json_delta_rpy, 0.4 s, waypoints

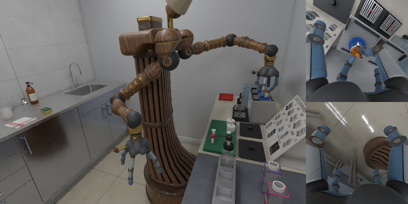R 3 -617 56, 0 0 -100, 0 100 0, 195, tips 0 -110 179, 109 0 179, 0 109 179, -109 0 179. L 695 177 258, 2 0 -100, -95 33 -2, 20, tips 0 20 178, 119 0 176, 0 -20 178, -115 0 177. Base. Camera 383 -1243 695, -37 86 -36, 93 36 -9

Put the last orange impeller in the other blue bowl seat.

{"right": {"position": {"x": 0.2, "y": 0.1, "z": 0.1}, "thumb": {"thumb_x": 0.0, "thumb_y": 0.1, "thumb_z": 0.0}, "index": {"index_x": -0.1, "index_y": 0.0, "index_z": 0.0}, "middle": {"middle_x": 0.0, "middle_y": -0.1, "middle_z": 0.0}, "ring": {"ring_x": 0.1, "ring_y": 0.0, "ring_z": 0.0}}, "left": {"position": {"x": 0.2, "y": 0.4, "z": -1.0}, "grip": 0.16, "thumb": {"thumb_x": 0.0, "thumb_y": 7.2, "thumb_z": 0.7}, "index": {"index_x": 23.2, "index_y": 0.0, "index_z": -15.4}, "middle": {"middle_x": 0.0, "middle_y": -6.2, "middle_z": 0.7}, "ring": {"ring_x": -28.1, "ring_y": 0.0, "ring_z": -17.7}}, "base": {"forward": 0.0, "left": -0.1, "turn_left": 0.0}}
